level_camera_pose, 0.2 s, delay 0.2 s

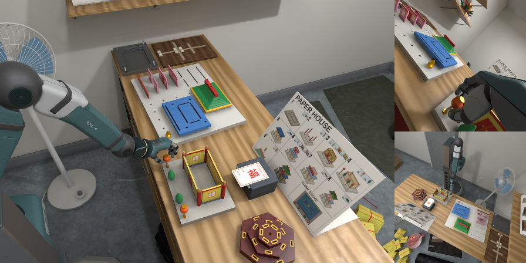R -109 847 687, 17 98 11, 78 -20 59, 33, tips 15 23 124, 24 70 125, 6 71 126. Base. Camera 928, 1 72 70, 100 -1 0
R473712422517598511578480559033t500500500i500500500m500500500 B500500500

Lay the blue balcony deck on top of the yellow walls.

R477701425516598511578481559059t500487500i500514501m500513500
